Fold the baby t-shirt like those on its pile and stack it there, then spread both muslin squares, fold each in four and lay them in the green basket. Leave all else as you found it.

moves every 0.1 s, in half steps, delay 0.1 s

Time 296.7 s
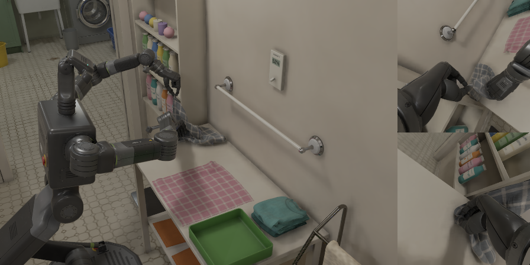C530 R469769701533593514491488599000t516543621i521557624m504558624r488556622l472557609e463713593 L467713715514599498402514516000t515460623i516446624m506455563r490457556l478458551e362690726

Ri499496499l500499500
Rm500498500
Ri499495499r500499500
Rt500505499
Ri500494498m500498499r500499500l500499500
Rt500506498r500499500
Rm500497499r500499500l500498500
Ri500493498r500499500
R498494498
R499486496t500506498
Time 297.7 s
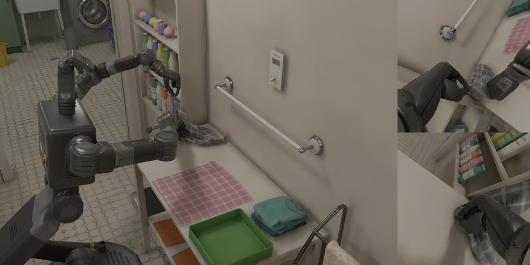C530 R469769701533593514491488599000t516543622i521557625m504556624r488553622l472555609e463713593 L467713715514599498402514516000t515460623i516446624m506455563r490457556l478458551e362690726

R501482494t500507498
R501480494r500499500
R502478490
R503472486501500504500t500507497m501497499l500499500
